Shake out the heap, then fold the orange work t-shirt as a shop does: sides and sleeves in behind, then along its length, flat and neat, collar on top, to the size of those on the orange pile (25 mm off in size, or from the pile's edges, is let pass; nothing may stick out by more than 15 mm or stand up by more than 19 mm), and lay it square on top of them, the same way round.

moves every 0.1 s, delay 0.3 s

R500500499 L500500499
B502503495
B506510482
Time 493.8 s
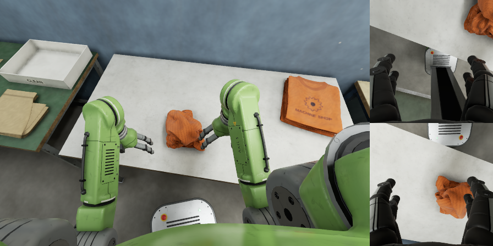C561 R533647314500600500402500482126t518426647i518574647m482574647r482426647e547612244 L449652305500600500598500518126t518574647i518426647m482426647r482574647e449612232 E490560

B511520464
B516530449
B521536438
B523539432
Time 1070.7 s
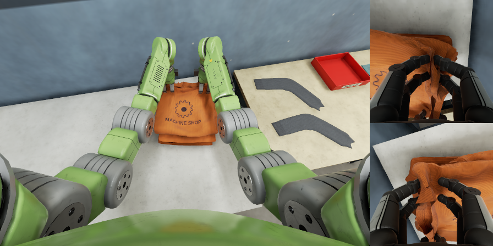C564 R523670384500599511501511401020t519483647i518519646m482519647r482482647e537612301 L480671383499599511499489599002t518509645i518492645m482492645r482509645e463610301 E500563

Rt500505500i500495500m500495500r500505500
Rt500505500i500495500m500495500r500505500
Rt500505500i500495500m500495500r500505500
Rt500505500i500495500m500495500r500506500
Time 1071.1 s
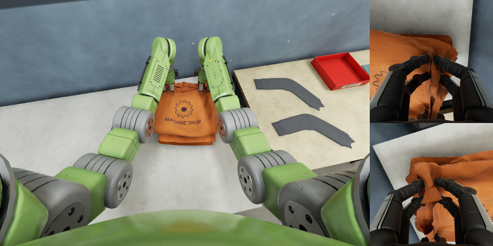C564 R523671384500599511501511401008t519489647i518513647m482512647r482488647e537612301 L480671383499599511499489599002t518509645i518492645m482492645r482509645e463610301 E500563

Rt500506500i500495500m500494500r500506500
Rt500507499i500493499m500493499r500507499
Rt500505499i500492499m500492499r500508499
Rt500507497i500492497m500491496r500509496
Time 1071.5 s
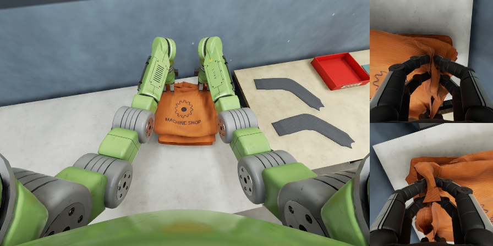C564 R523671384500599511501511401001t519493648i518510648m482509648r482492648e537612301 L480671383499599511499489599002t518509645i518492645m482492645r482509645e463610301 E500563

Rt500514493i500482492m500482491r500519491
Rt500520489i500474486m500473485r500527485
Rt500522488i500472484m500471483r500529483
hold
Rm500471484
R500500500
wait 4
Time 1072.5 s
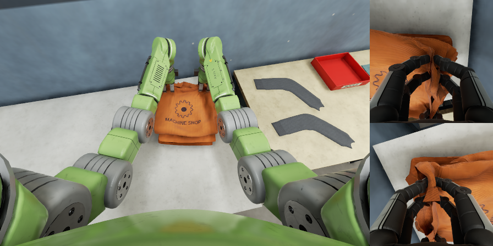C564 R523671385500599511501511401000t519494648i518509648m482508649r482492649e537612302 L480671383499599511499489599002t518509645i518492645m482492645r482509645e463610301 E500563

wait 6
R500493492501500500500 L500493493
R500486486502500500500 L500487488502500500500
R500483483503500500500 L500483484
R500482483 L500483483502500500500
R501483483502500500500 L501484485502500500500
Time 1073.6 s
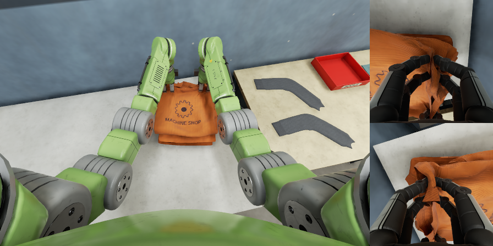C564 R523669383500599511501511401000t519494648i518509648m482508649r482492649e537613300 L480669382499599511499489599002t518509645i518492645m482492645r482509645e463610299 E500563

R501485485502500500500 L500486487502500500500
R500491490 L500491492
L500497496
hold
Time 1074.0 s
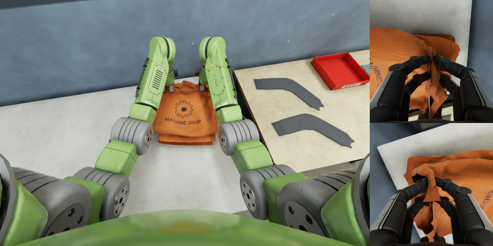C564 R523662377500599515501515401000t519494648i518509648m482508648r482492649e538616294 L480662376500599515499485599002t518509645i518492645m482492645r482509645e462613293 E500563

hold
L500499499
hold
hold
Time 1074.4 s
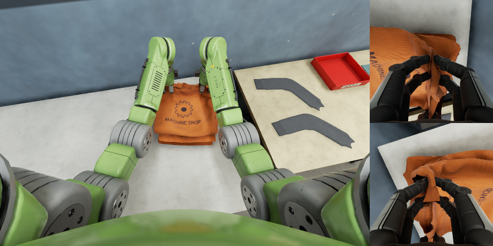C564 R523661375500599516501516401000t519494648i518509648m482508648r482492649e538617292 L480661375500599515499485599002t518509645i518492645m482492645r482509645e462613291 E500563

hold
hold
hold
hold
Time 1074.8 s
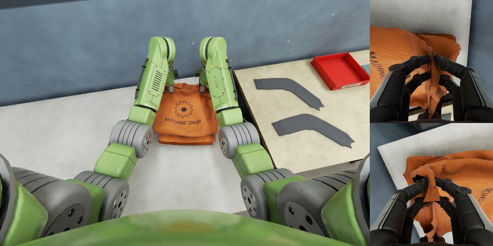C564 R523661375500599516501516401000t519494648i518509648m482508648r482492649e538617292 L480661375500599515499485599002t518509645i518492645m482492645r482509645e462613291 E500563

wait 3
R500489488502500500500 L500489488502500500500
R500480478503500500500 L500479478503500500500
R500475472504500500500 L500475472504500500500
R500475472504500500500 L500475472504500500500
R500477475503500500500 L500477475503500500500
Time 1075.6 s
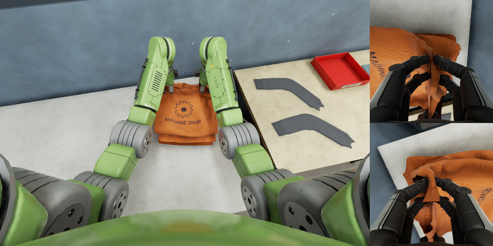C564 R523659374500599516501516401000t519494648i518509648m482508648r482492649e538617289 L480660373500599516499484599002t518509645i518492645m482492645r482509645e462613289 E500563

R501479478502500500500 L500479478503500500500
R501481480502500499500 L500481479502500500500r500480490
R500482479503500499500 L500481479502500500500
R500481478503500500500 L500481479503500500500
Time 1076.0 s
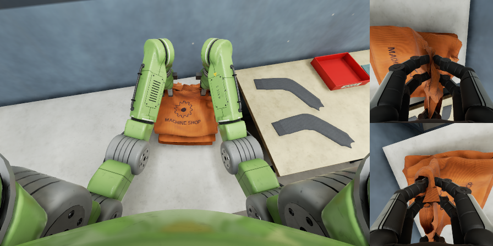C564 R523649364499597522501522403000t519494648i518509648m482508648r482492649e540619281 L480650364500598522499478598002t518509645i518492645m482492645r482509645e460615280 E500563

R500481479502500500500 L500482479503500501500
R500488487501500500500 L500488486
R500496495 L500495495500500500500
hold
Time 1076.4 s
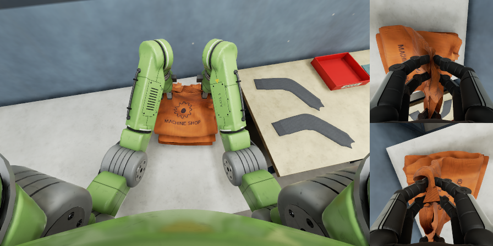C564 R523642355500596527501527404000t519494648i518509648m482508648r482492649e541619273 L480642355500596526499474596002t518509645i518492645m482492645r482509645e459615272 E500563

hold
hold
hold
hold
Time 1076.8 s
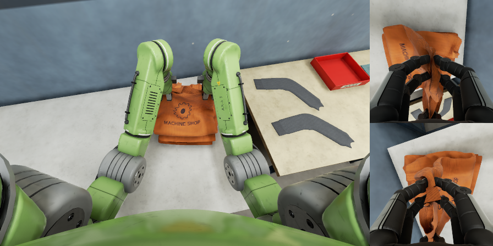C564 R523639353500596528501528404000t519494648i518509648m482508648r482492649e541618272 L480639352500596528499472596002t518509645i518492645m482492645r482509645e459614270 E500563

hold
hold
hold
R500491489502500500500 L500495488502500500500
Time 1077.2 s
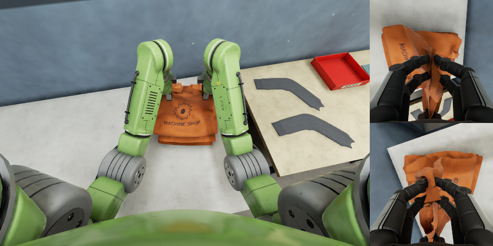C564 R523639352500596527501527404000t519494648i518509648m482508648r482492649e541618271 L480639352500596527499473596002t518509645i518492645m482492645r482509645e459614270 E500563

R499482478504500500500 L500491477504500500500
R499478471505500500500 L500489470505500500500
R499479470505500500500 L500489470505500500500
R500482472505500500500e506494474 L500491472505500501500e496503487
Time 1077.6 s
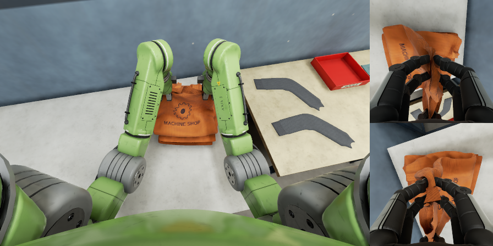C564 R523638351500596528501528404000t519494648i518509648m482508648r482492649e541618269 L480638350500596528499472596002t518509645i518492645m482492645r482509645e458614268 E500563

R500485474504500500500e504496484 L501493475504500501500e493502475
R500486476504500500500e506496476 L501495476504500500500e495499484
R499487477504500500500e505497484 L500495477504500500500e490501475
R500492484503500500500e505497484 L499496484503500500500e494501485
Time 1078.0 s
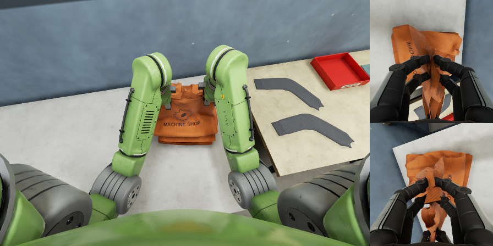C564 R523629340499593536501536407000t519494648i518509648m482508648r482492649e543617260 L480634340500593536499464593002t518509645i518492645m482492645r482509645e456617258 E500563

R500497493e503499493 Le497499493
hold
hold
hold
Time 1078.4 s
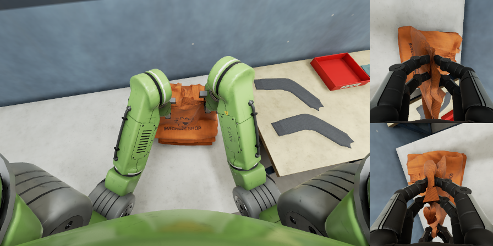C564 R523625332499591541501541409000t519494648i518509648m482508648r482492649e545617251 L480633331499591541499459591001t518510645i518492645m482492645r482509645e452619248 E500563

hold
R500500499 L501500499
L501500499
R500500499
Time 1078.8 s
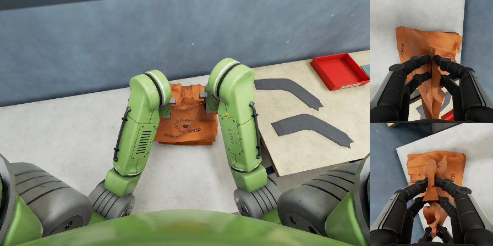C564 R523625331499591541501541409000t519494648i518509648m482508648r482492649e546617251 L480633331499591541499459591001t518510645i518492645m482492645r482509645e452619248 E500563

hold
hold
hold
hold
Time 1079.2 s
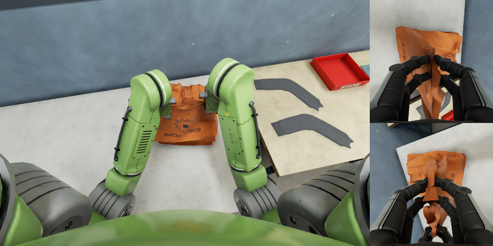C564 R523626332499591541501541409000t519494648i518509648m482508648r482492649e546617251 L480633331499591540499460591001t518510645i518492645m482492645r482509645e453619249 E500563

R500497499 L500497499
R500491499e500491500 L500491499e500492500
R500482498e500482499 L500482499e500483499
R500474498e500475499 L500475499e499475499
R500473498e500473500 L500473498e500474499
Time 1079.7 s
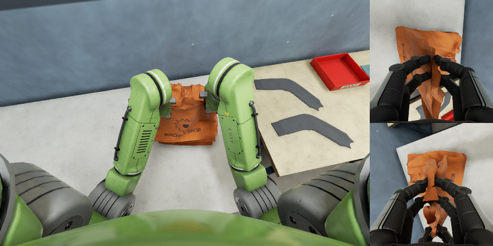C564 R523625332499591541501541409000t519494648i518509648m482508648r482492649e545617251 L480633331499591540499459591001t518510645i518492645m482492645r482509645e453619249 E500563

R500475499e500475500 L500475498e500476500
R500479499e500479500 L500479499e500480499
R500487499 L500488499e500487499
hold
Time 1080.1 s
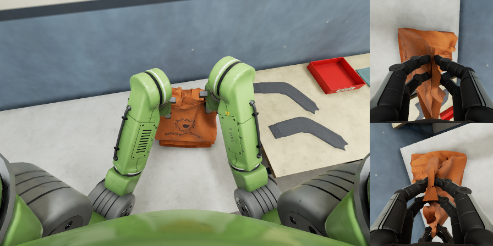C564 R523625332499591541501541409000t519494648i518509648m482508648r482492649e546617251 L480632331499591541499459591001t518510645i518492645m482492645r482509645e453619249 E500563

L500499499
hold
hold
hold
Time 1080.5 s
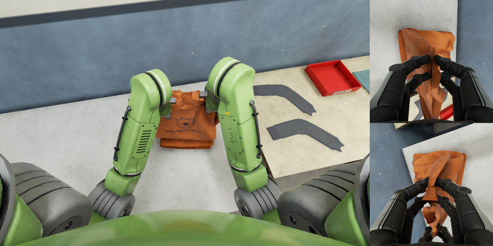C564 R523625332499591541501541409000t519494648i518509648m482508648r482492649e546616251 L480633331499591540499460591001t518510645i518492645m482492645r482509645e452618249 E500563

hold
B498500500
B488500500
B473500500
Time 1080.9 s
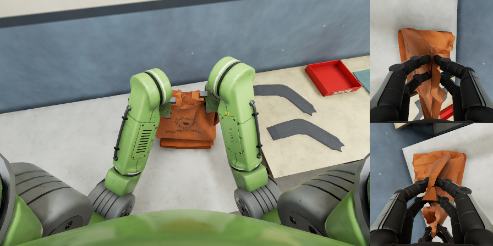C564 R523625332499591541501541409000t519494648i518509648m482508648r482492649e546616251 L480632331499591540499460591001t518510645i518492645m482492645r482509645e453618249 E500563

B458500500
B448500499
B444500499
B447500499
